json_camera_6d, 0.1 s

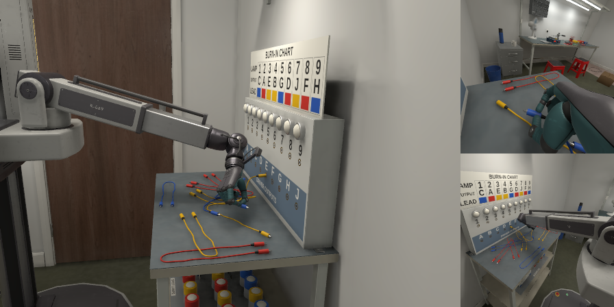R 36 172 1067, 36 93 -7, -61 17 -78, 0, tips 17 38 105, 21 57 103, 7 32 70, -8 29 64, -17 31 56. Base. Camera 469, 2 -97 -23
{"arm": {"position": [0.036, 0.172, 1.067], "rotation": [0.712, -0.319, -0.626, -0.606, 0.171, -0.777], "gripper": 0.000, "thumb": [0.017, 0.038, 0.105], "index": [0.021, 0.057, 0.103], "middle": [0.007, 0.032, 0.070], "ring": [-0.008, 0.029, 0.064], "little": [-0.017, 0.031, 0.056]}, "base": [0.000, 0.000, 0.000]}

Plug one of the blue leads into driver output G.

{"arm": {"position": [0.051, 0.158, 1.076], "rotation": [0.813, -0.394, -0.429, -0.378, 0.203, -0.903], "gripper": 0.000, "thumb": [0.019, 0.053, 0.094], "index": [0.022, 0.045, 0.095], "middle": [0.007, 0.032, 0.070], "ring": [-0.009, 0.029, 0.063], "little": [-0.016, 0.031, 0.057]}, "base": [0.000, 0.000, 0.000]}
